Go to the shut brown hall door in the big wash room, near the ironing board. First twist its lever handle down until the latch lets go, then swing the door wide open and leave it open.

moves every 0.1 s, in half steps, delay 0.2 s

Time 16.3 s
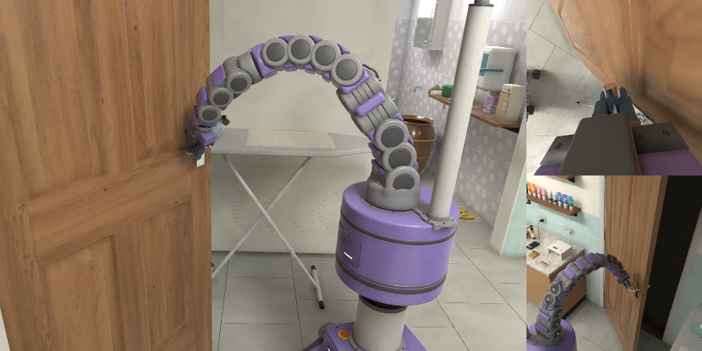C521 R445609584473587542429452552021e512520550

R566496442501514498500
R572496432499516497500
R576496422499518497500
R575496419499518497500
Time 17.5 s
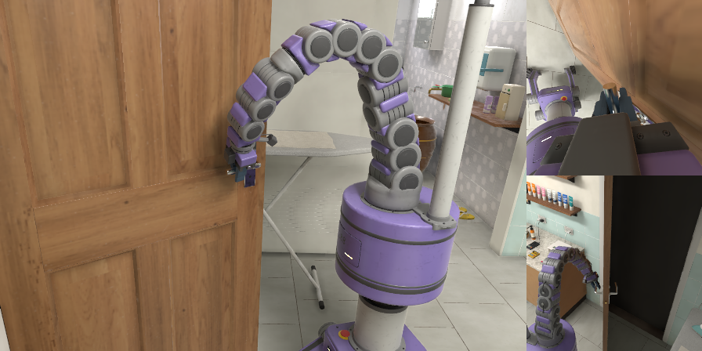C521 R486609537491586550455452575021e532510507

R540496396494510510500
R534496394491506518500
R528496393490504520500e554496439
R525496391491502523500e555500437
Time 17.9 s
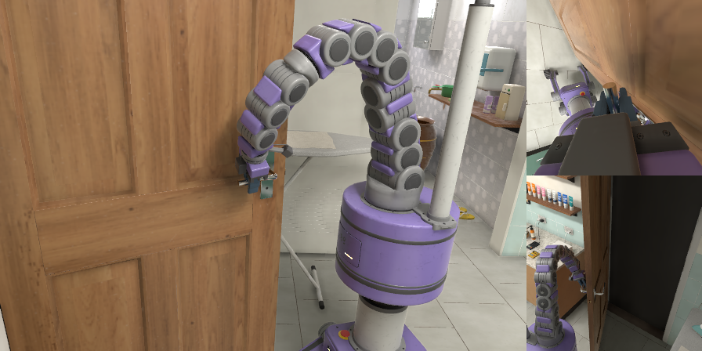C521 R495609515492587548466452581021e541510492

R520496390491502523500e558506432
R517496391491502523500e557512429
R513496391494502522500e555518428
R510496391495502523500e551524428
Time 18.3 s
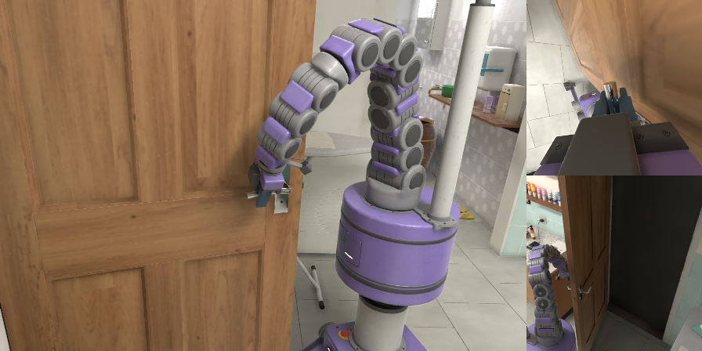C521 R501609492480588543478453586021e553511478

R506496391495502523500
R502496393495502523500
R499496398495502523500
R495496408497500520500
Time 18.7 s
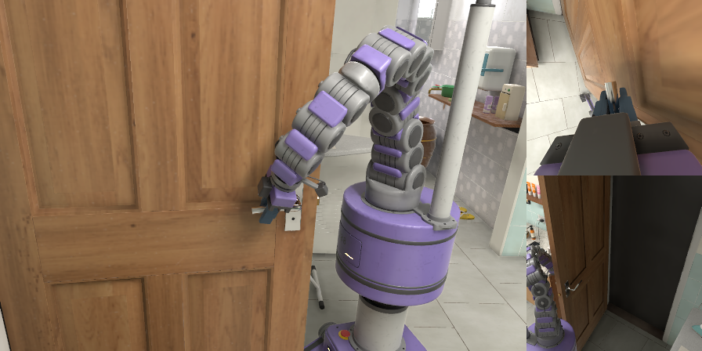C521 R503609469468585542491453588021e563517463

R495496424500500516500
R494498440499500513500
R494498459498500511500
R497500475499500506500
